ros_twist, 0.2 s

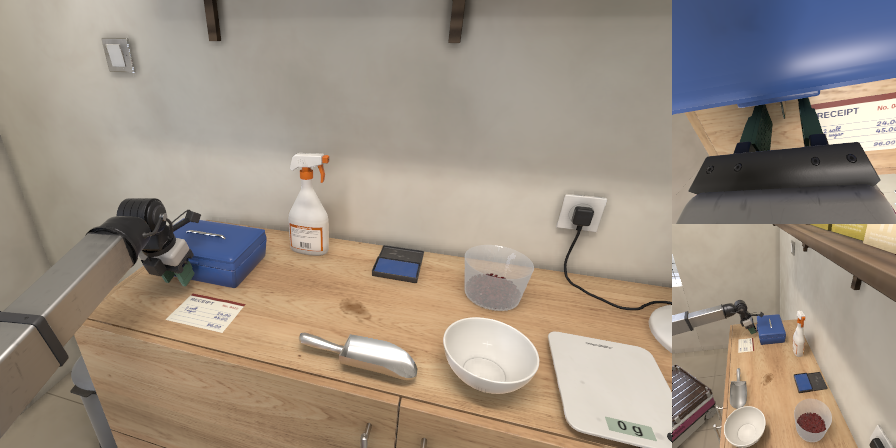R 679 -537 41, 23 -23 -95, -71 -70 0, 35. Camera -162 -505 551, 79 -41 -45, -46 -89 -1

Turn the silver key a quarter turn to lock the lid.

twist: {linear: {x: -0.033, y: 0.035, z: 0.088}, angular: {x: 0.01, y: -0.04, z: 0.00}}
gripper: {position: 0.056}
